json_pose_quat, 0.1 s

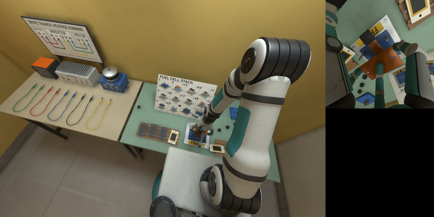R 402 35 111, 0 0 -100, 100 0 0, 144, tips 0 -119 127, 56 -16 148, 69 95 129, 2 -4 136, -55 -16 148. Base. Camera 8 204 963, 50 13 -86, 25 -97 0
{"arm": {"position": [0.402, 0.035, 0.111], "rotation": [0.000, 0.706, 0.708, -0.002], "gripper": 0.144, "thumb": [0.000, -0.119, 0.127], "index": [0.056, -0.016, 0.148], "middle": [0.069, 0.095, 0.129], "ring": [0.002, -0.004, 0.136], "little": [-0.055, -0.016, 0.148]}, "base": [0.000, 0.000, 0.000]}

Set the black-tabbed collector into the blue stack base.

{"arm": {"position": [0.404, 0.034, 0.101], "rotation": [-0.011, 0.706, 0.708, -0.006], "gripper": 0.145, "thumb": [0.000, -0.119, 0.128], "index": [0.045, -0.015, 0.147], "little": [-0.043, -0.014, 0.147]}}
